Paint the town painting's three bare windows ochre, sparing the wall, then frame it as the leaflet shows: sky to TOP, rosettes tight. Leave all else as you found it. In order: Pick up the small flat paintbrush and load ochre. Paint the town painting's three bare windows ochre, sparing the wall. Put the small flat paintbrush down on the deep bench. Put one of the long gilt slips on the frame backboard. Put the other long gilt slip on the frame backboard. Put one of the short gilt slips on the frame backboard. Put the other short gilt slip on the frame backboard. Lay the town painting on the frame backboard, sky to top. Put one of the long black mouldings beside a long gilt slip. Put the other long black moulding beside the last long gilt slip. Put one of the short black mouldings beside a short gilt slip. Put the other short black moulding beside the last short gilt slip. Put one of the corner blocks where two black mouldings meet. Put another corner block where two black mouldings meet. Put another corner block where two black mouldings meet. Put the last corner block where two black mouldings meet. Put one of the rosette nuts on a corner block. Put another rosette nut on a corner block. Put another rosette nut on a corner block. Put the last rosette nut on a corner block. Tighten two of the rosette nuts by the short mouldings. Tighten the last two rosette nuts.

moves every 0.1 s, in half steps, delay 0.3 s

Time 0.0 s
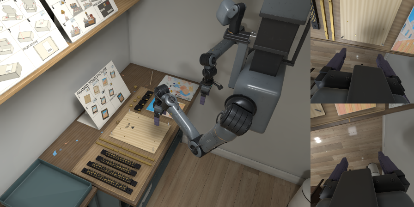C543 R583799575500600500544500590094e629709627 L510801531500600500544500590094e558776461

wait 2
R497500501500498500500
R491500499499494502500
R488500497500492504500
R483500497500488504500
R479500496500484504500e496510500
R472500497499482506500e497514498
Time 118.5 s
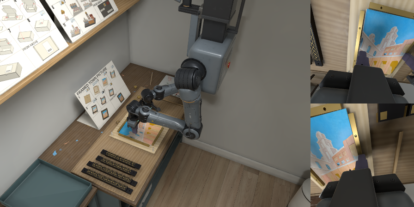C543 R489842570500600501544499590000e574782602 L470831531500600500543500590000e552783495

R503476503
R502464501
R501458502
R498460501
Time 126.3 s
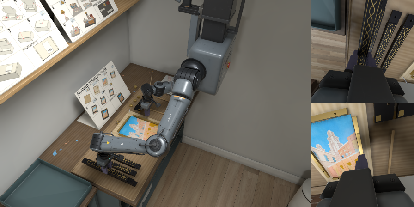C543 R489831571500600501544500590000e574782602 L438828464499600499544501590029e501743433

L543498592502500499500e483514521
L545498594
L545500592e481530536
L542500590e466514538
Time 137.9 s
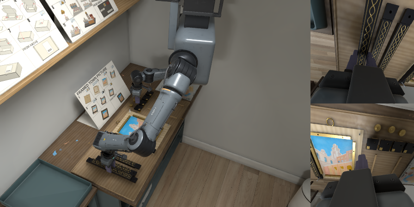C543 R473819591500600500516500599000e563761602 L439834467500600500544500590029e485724423

R524516597 L546500594
R521514579 L544500592
R514510561 L546500592
R507506534 L546500594
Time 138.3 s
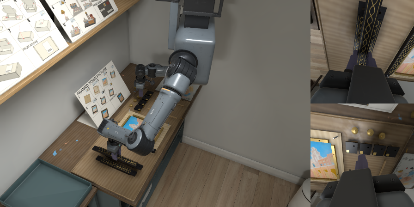C543 R478824613500600500515500599000e566760596 L447828484500600500544500590029e483727426

L546500594e486534563
L546500592e485532569
L544500592
L546500592
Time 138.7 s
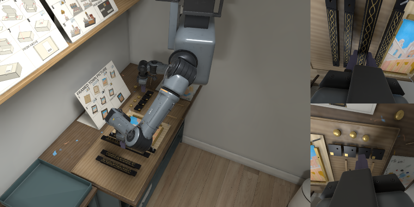C543 R481826627500600500515500599000e564760593 L457828505500600500544500590029e481735438

L546500592e487520582
L546498592e481510587
L544498592e493512590
L547500592
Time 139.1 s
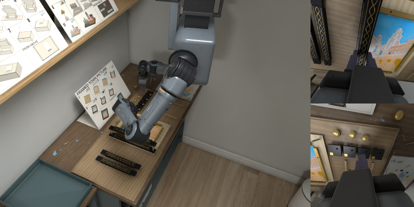C543 R482826627500600500516500599000e565760594 L469828528500600500544500590029e478744458

L546500592
L546498592
L546498592
L546500592
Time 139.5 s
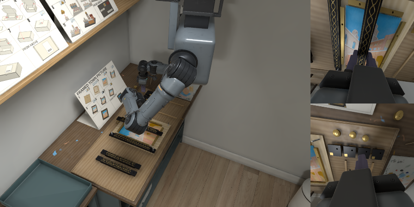C543 R482826627500600500516500599000e565760594 L479828549500600500544500590029e478747478

L545502588
L532514565
L519524539
L507518514
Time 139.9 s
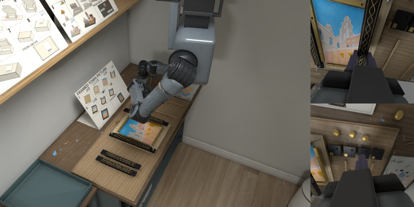C543 R481826627500600500516500599000e565760594 L489828570500600500544500590029e484748499

hold
hold
L496500494
L496504490
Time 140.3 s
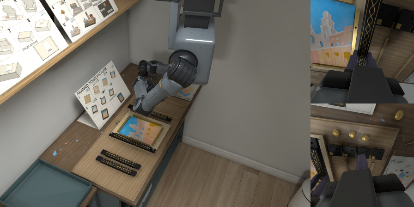C543 R482826627500600500516500599000e565760594 L493831577500600500544500590029e486747504

L494504488
L494504488
L496506492
L500508498
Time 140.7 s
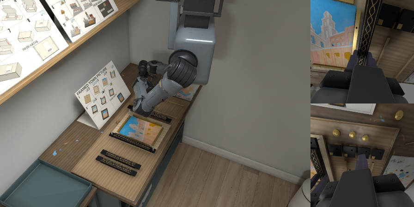C543 R481826627500600500516500599000e565760594 L492832576500600500544500590029e485748502

L500510500
L500510500
hold
hold
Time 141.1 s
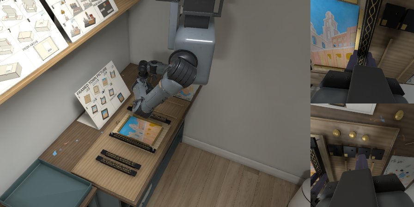C543 R481826626500600500516500599000e565760594 L491833574500600500544500590029e485748501

hold
hold
L500514500
L500530502
L500532502
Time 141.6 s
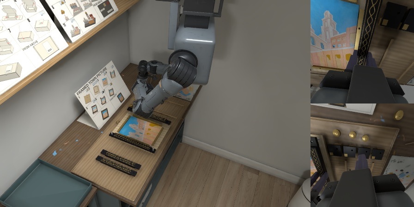C543 R481826627500600500516500599000e565760594 L491835574500600500544500590029e485748501

L500526500
L500516500
hold
hold
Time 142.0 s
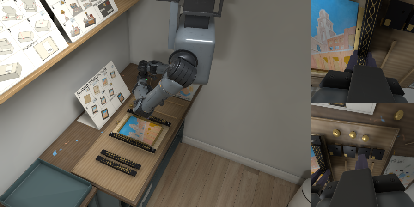C543 R481826627500600500516500599000e565760594 L491840575500600500544500590029e486748501

L500500500500500500513
hold
hold
hold
hold
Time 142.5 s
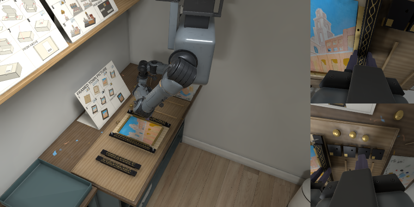C543 R481826627500600500516500599000e565760594 L491842575500600500544500590029e486748502

hold
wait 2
L500472500
L498448494
L481450467
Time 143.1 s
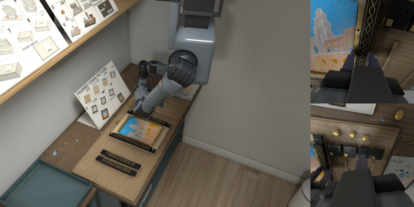C543 R481826627500600500516500599000e565760594 L491842575500600500544500590042e486748502

R500500500 L464464437
L455482416e471496427
L451496412
L449502410
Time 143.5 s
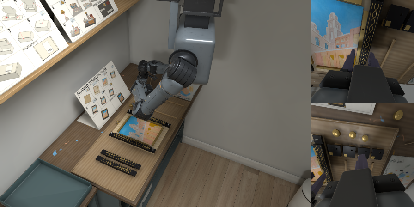C543 R482826627500600500516500599000e565760594 L489832570500600501544499590042e485749497

L450502408
L451502410
L449502412
L451504412
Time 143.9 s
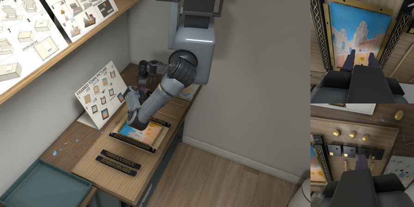C543 R481826627500600500516500599000e565760594 L477831548500600500544500590042e479747474

L449504410
L451502410e491468428
L451502412
L449502410
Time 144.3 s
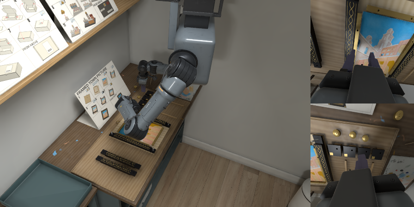C543 R481826627500600500516500599000e565760594 L466832527500600500544500590042e477742456

L451502410
L451502410
L451502414
L461502428
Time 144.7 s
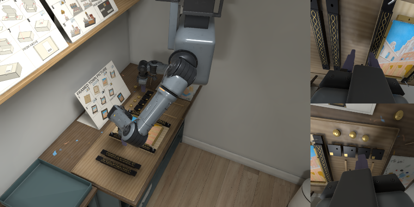C543 R481826627500600500516500599000e565760593 L457832510500600500544500590042e477736445

L470500447
L483500471
hold
hold
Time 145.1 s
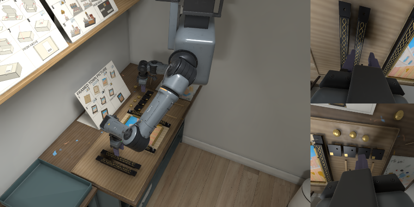C543 R481826627500600500516500599000e565760593 L447833491500600500544500590042e479729432

hold
hold
hold
L508516498500500500504
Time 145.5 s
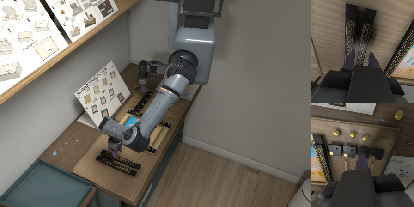C543 R481826627500600500516500599000e565760594 L446833490500600500544500590042e479729432

L514534495
L516540493e504508506
L514538495
L506530498
L506524498
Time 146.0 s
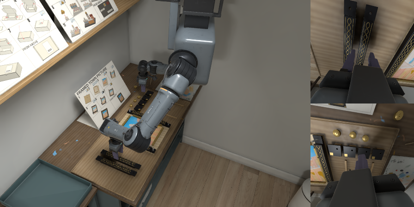C543 R482826627500600500516500599000e565760594 L448838489500600500544500590044e480730433

L502512500
hold
L498500500
L498500500500500500460
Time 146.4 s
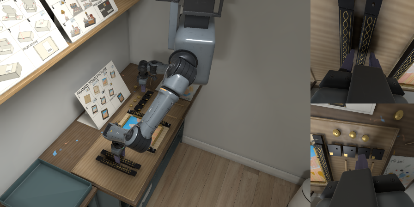C543 R482826627500600500516500599000e565760594 L450843489500600500544500590046e481732434

L500500500500500500460
L500500500500500500460
hold
L500500500500500500468
hold
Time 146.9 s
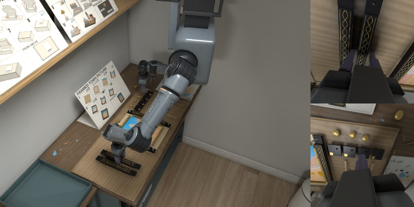C543 R481826627500600500516500599000e565760594 L450844489500600500544500590046e481732434

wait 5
L500472500
L500442502
L498430508500504500500
L497436520500508500500
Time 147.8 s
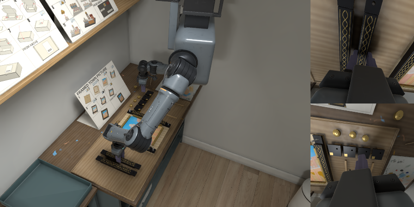C543 R481826627500600500516500599000e565760594 L450844489500600500544500590029e481732434

L499458534498520498500
L498480546498530498500
L498492554500534500500
L498498558500536500500
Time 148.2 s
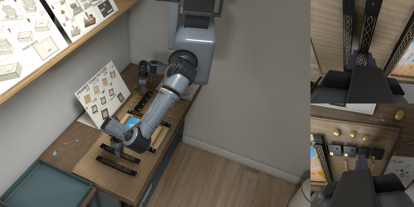C543 R481826627500600500516500599000e565760594 L449829492500600500548500588029e478728432

L498500558500536500500
L496500562500536500500e470504549
L496500560500536500500
L496500560500536500500
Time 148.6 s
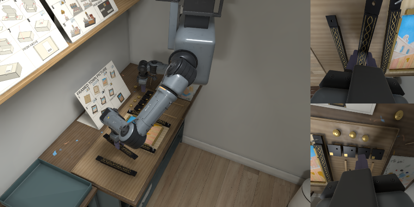C543 R482826627500600500516500599000e565760594 L449828502500600500567500574029e474730438

L498500560500536500500
L498500562500536500500
L496498560500534500500
L496498560500534500500
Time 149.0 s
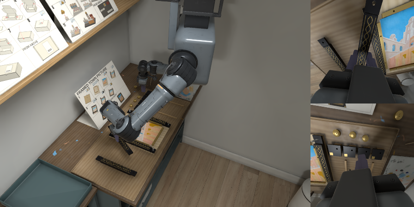C543 R481826627500600500516500599000e565760594 L448828517500600500587500549029e467731453

L496500560500536500500
L498500560500536500500
L498500560500536500500
L496498560500536502500
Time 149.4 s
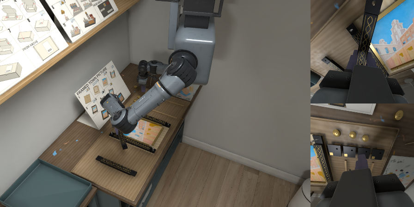C543 R481826627500600500516500599000e565760594 L447828529500600500596500527029e464732462

L498498560500536500500
L498500560500536500500
L496500560500534500500
L496498560502534500500
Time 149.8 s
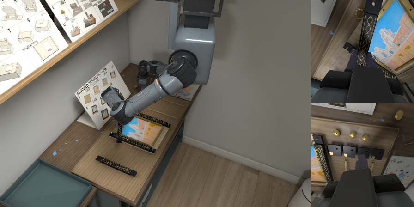C543 R481826627500600500516500599000e565760594 L446828543500600500600500499029e461731476

L496500556502536502500
L498506550500534500500
L499524534500520500500
L499536518
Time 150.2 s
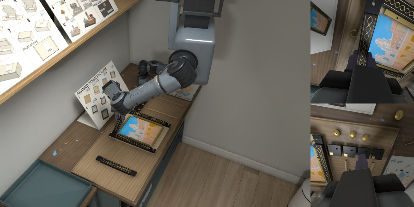C543 R481826627500600500516500599000e565760594 L445828558500600500595500468029e460728493

L500526502500502500500
L500508500
hold
hold
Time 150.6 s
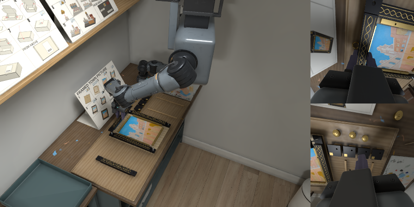C543 R481826627500600500516500599000e565760594 L445833564500600500590500457029e463729501

hold
hold
L500504500
L502508500
L502510500
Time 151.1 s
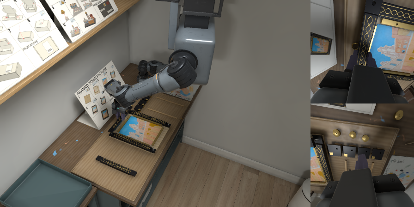C543 R481826627500600500516500599000e565760594 L445834564500600500590500456029e463729501

L500510500
L500510500
L500508502
hold
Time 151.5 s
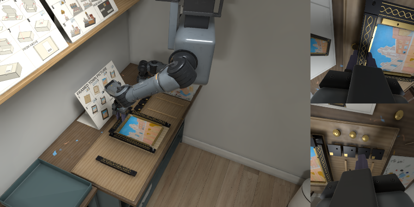C543 R481826627500600500516500599000e565760594 L445836564500600500590500456029e464730502

hold
hold
L498510498
L498520500
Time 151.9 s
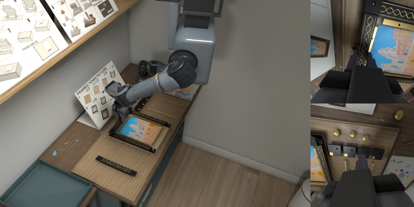C543 R482826627500600500516500599000e565760594 L445837564500600500590500456029e465730503

L500522500
L500518500500500502500
L500512500
hold
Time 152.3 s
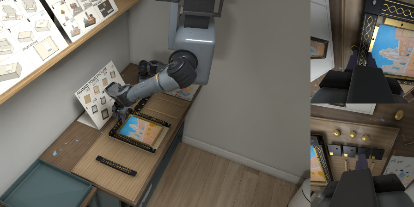C543 R482826627500600500516500599000e565760594 L445840564500600500590500456029e466731505

hold
L500498500
L500488500
L498498500
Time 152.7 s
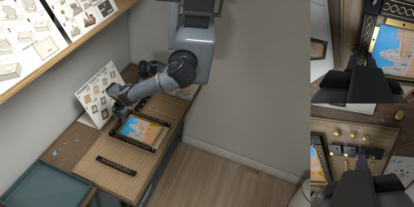C543 R481826627500600500516500599000e565760594 L445841564500600499590500456029e467731506

L498514500
L498514502
hold
hold
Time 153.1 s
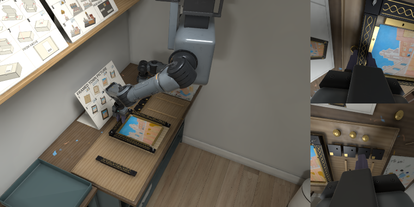C543 R481826627500600500516500599000e565760594 L445841564500600500590500456029e466731505

hold
L500496502
L500488502
L500498502
L498514502
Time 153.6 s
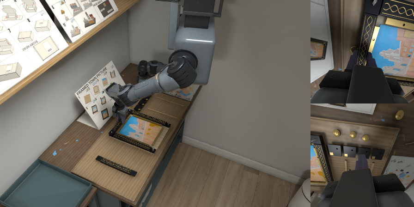C543 R482826626500600500516500599000e565760594 L445841564500600500590500456029e467731506

L498514502
hold
hold
hold
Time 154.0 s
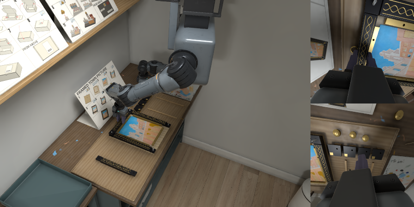C543 R482826627500600500516500599000e565760594 L445841564500600500590500456029e467731506

L498502500500500500513
hold
L498500500498500502500
hold
hold
